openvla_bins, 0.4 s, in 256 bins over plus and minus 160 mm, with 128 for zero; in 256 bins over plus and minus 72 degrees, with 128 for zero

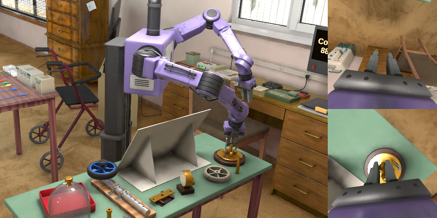R 324 167 1907, -7 78 62, 100 5 5, 19. L 443 -56 2077, 18 83 52, -63 -31 71, 26. Base. Camera 884, 6 -93 -35

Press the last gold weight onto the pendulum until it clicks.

127 140 133 129 128 128 0 128 128 128 128 128 128 71 128 128 128
